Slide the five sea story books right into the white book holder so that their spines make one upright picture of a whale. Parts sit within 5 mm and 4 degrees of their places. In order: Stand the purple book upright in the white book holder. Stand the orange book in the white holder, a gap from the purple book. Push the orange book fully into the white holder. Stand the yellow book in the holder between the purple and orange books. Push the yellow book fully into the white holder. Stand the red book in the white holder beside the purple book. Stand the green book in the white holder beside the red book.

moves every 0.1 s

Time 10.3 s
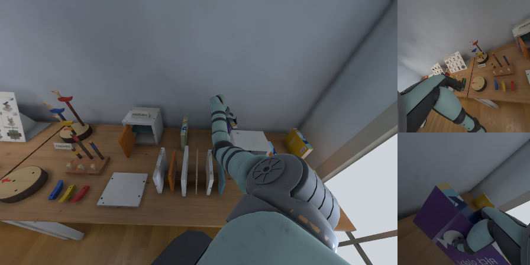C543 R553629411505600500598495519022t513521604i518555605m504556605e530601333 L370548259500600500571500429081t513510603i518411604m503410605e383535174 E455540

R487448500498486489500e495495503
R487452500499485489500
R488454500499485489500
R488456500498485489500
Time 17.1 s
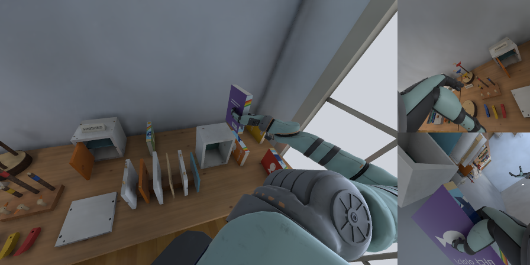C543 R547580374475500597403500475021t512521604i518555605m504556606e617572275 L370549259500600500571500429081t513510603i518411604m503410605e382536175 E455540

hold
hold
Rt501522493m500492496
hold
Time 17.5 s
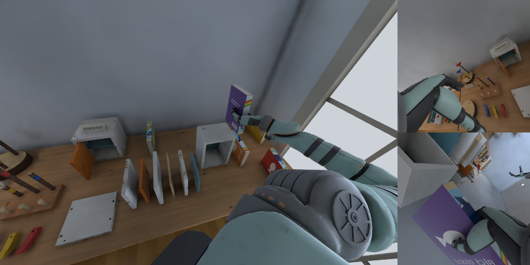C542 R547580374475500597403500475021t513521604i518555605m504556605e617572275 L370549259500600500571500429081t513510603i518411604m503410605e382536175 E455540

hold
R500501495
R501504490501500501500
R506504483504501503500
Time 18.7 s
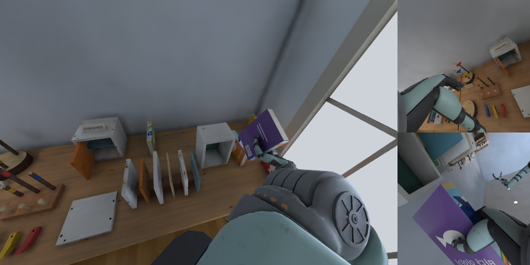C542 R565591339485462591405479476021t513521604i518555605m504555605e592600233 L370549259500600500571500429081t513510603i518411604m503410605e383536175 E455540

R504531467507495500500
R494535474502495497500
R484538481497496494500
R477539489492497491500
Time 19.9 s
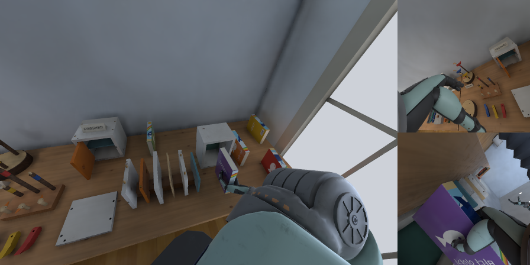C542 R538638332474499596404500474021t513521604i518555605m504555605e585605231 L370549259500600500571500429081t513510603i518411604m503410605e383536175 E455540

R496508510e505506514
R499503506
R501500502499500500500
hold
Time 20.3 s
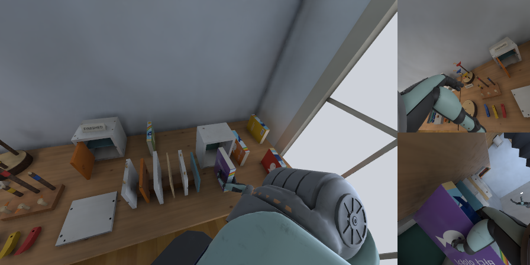C542 R537640335473500596404500473021t513521604i518555605m504555605e586607235 L370549259500600500571500429081t513510603i518411604m503410605e383536175 E455540

hold
R500499501503501500500
R499500504506501501500
R498500508506501501500
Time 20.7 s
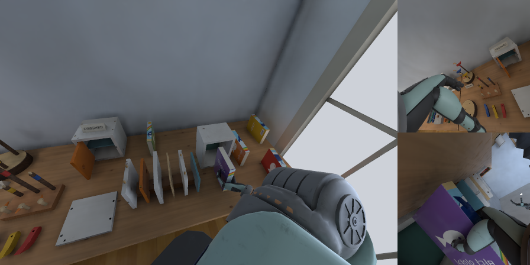C542 R537641336474495596403501474021t513521604i518555605m504555605e585608236 L370549259500600500571500429081t513510603i518411604m503410605e383536175 E455540

R498500510504500501500e500506511
R498499511502500500500e506503513
R497498511e506503512
R497498511e505503512
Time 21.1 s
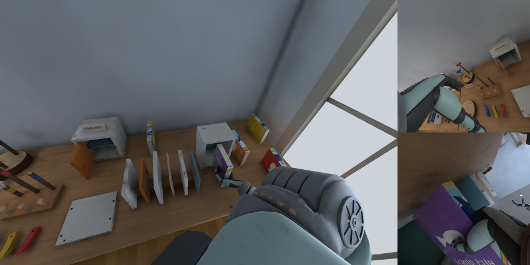C542 R536641341474492596403501474021t513521604i518555605m504555605e586611241 L370549259500600500571500429081t513510603i518411604m503410605e383536175 E455540

R498498512e505502513
R497498512e505502514
R497499512e505502513
R497499511
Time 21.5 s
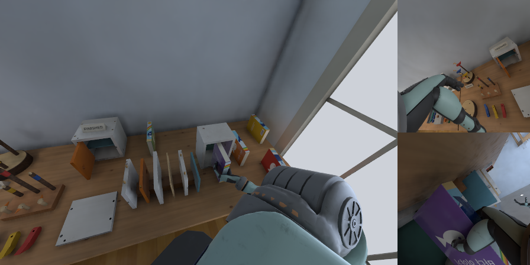C542 R534641347474492596403501474021t513521604i518555605m504555605e588612247 L370549259500600500571500429081t513510603i518411604m503410605e383536175 E455540

R497499511
R498500510
R498500509
R498500506
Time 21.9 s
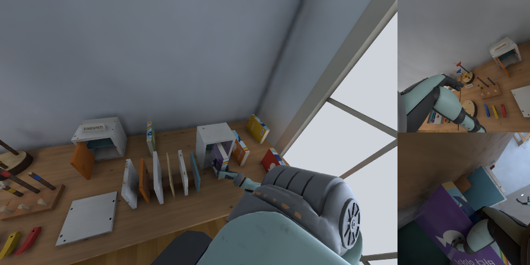C542 R533642351474492596403501474021t513521604i518555605m504555605e587614251 L370549259500600500571500429081t513510603i518411604m503410605e383536175 E455540

R499500504
R500499502
hold
hold
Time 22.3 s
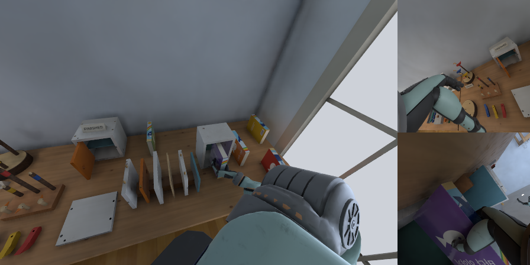C542 R532643353474492596403501474021t513521604i518555605m504555605e587614253 L370549259500600500571500429081t513510603i518411604m503410605e383536175 E455540

hold
hold
hold
R501499500
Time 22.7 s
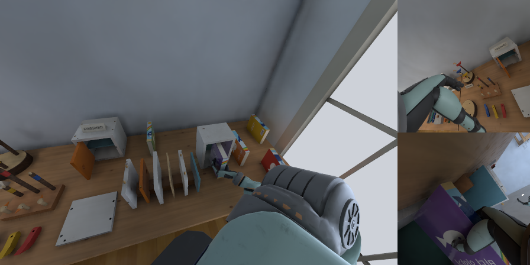C542 R532643353474492596403501474021t513521604i518555605m504555605e587614253 L370549259500600500571500429081t513510603i518411604m503410605e383536175 E455540

hold
hold
R501499500497500500500t501517495i500490497m500495498
R500500500494500499500t500506499i500497500m500498500
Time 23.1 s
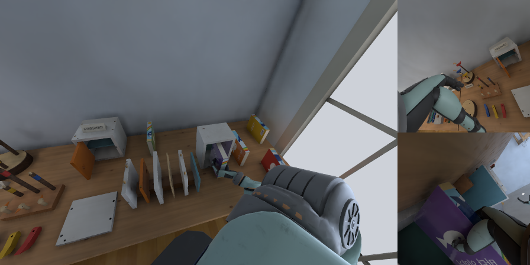C542 R533643353474495597403501474022t513521604i518555605m504556605e588614253 L370549259500600500571500429081t513510603i518411604m503410605e383536175 E455540

R500500499490500497500t500499500i500501500m500501500
R500501500486500496500i500501500m500501500
R500502501484499496500t501499500i500502500m500502500
R500502502483499496500t501498500i500503500m500503500
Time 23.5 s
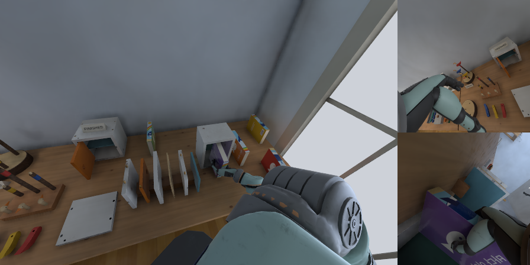C542 R532645353474518595403501474026t512518605i518557606m504557605e597608258 L370549259500600500571500429081t513510603i518411604m503410605e383536175 E455540

R500501501483500496500t501495500i500506500m500506500
R500501501483500496500t500494500i500507500m500506500
R500501501482499496500t500497500
R499502501482499496500
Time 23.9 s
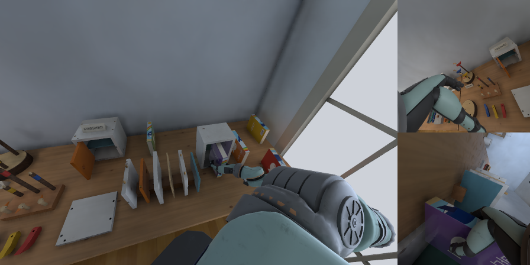C542 R532647353476544587404500473037t513514605i518564606m504563605e608594273 L370549259500600500571500429081t513510603i518411604m503410605e383536175 E455540

R499503501483500495500
R500502501483500495500
R500502501483500496500
R499503501483500496500
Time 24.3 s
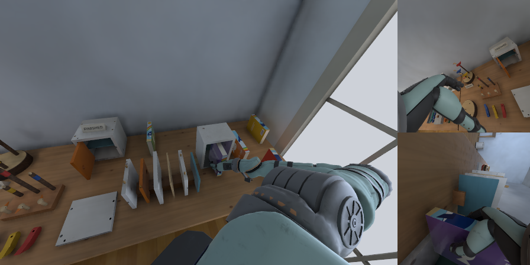C542 R532650353480566572403500474037t513514605i518565606m504564605e612578293 L370549259500600500571500429081t513510603i518411604m503410605e382536175 E455540

R499503501483499495500
R499502502484499496500
R500501502488500497500
R500500500492500498500
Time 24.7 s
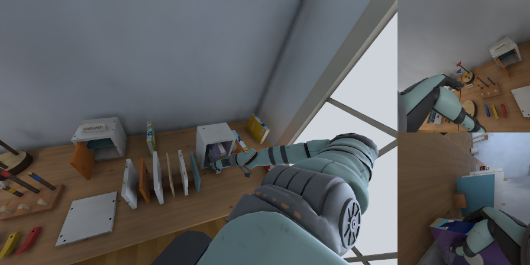C542 R532652353484580557404500473038t513514605i518565606m504564605e608566309 L370549259500600500571500429081t513510603i518411604m503410605e383536175 E455540

R502498493496500499500
R504496486
R505495479
R504494475
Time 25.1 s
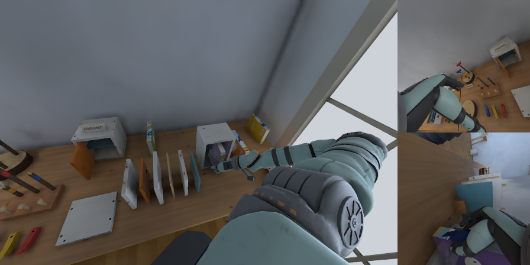C542 R533651346485582556404500474038t513514605i518565606m504564605e609563307 L370549259500600500571500429081t513510603i518411604m503410605e383535175 E455540

R496495480
R488497489
R488498503
R491498513
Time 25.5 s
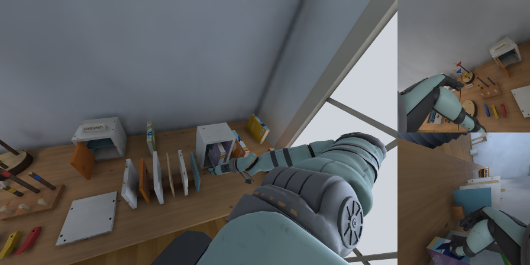C542 R530650343485582556404500474038t513514605i518565606m504564605e609564308 L370549259500600500571500429081t513510603i518411604m503410605e383536175 E455540

R493499517
R495498518
R496498515t498501500
R497499511t497501500
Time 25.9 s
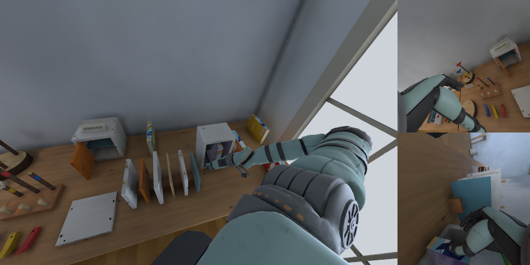C542 R527650351485582555404500474037t515514605i518565606m504564605e605564313 L370549259500600500571500429081t513510603i518411604m503410605e383536175 E455540

R498498508
R499498505
Rt496500500
hold
Rt496500499
hold
R500499499t495498499i500502500m500502500
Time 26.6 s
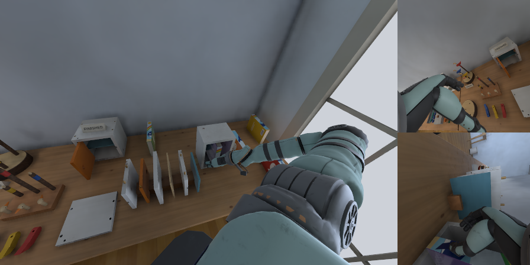C542 R526650353485582555403500474037t514515604i518565606m504564605e604563315 L370549259500600500571500429081t513510603i518411604m503410605e383536175 E455540

R502498493t495491500i500507500m500508500
R504498487t495487500i500509500m500510500
R510497484498499502500t500491500
R515495485495499505500t503496500
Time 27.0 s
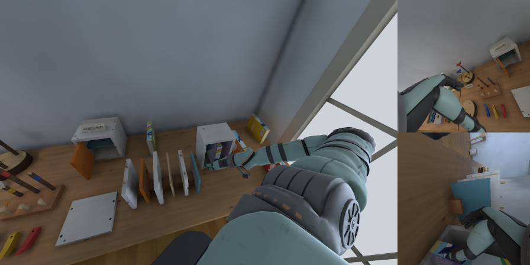C542 R529649348484582554404498473056t509504604i518573606m504573605e607563311 L370549259500600500571500429081t513510603i518411604m503410605e383536175 E455540

R521493488492499507500t503500500
R526491490489498510500
R529490492488498511500t501501500
R530490494487498511500
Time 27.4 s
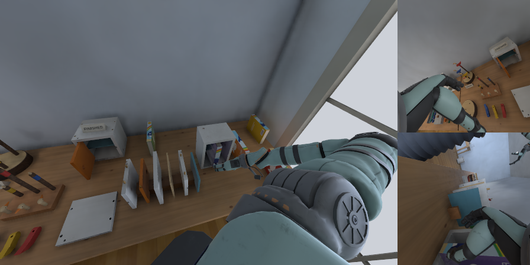C542 R539646344471587541406481472057t512504604i518574606m504574605e612559303 L370549259500600500571500429081t513510603i518411604m503410605e382536175 E455540

R529490495487498512500
R529490496487498512500
R530489498486497511500
R531487501486496510500
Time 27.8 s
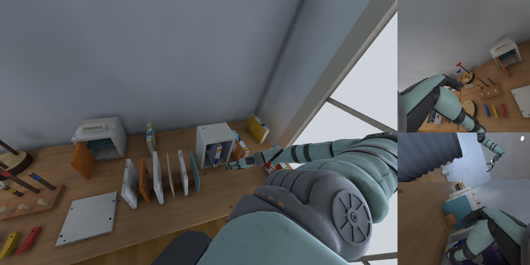C542 R551642341454587521412460475057t512505604i518574606m504574605e613557301 L370549259500600500571500429081t513510603i518411604m503410605e382536175 E455540

R532485506485496509500
R533482511484495506500
R532479519485492501500
R530476527486490496500
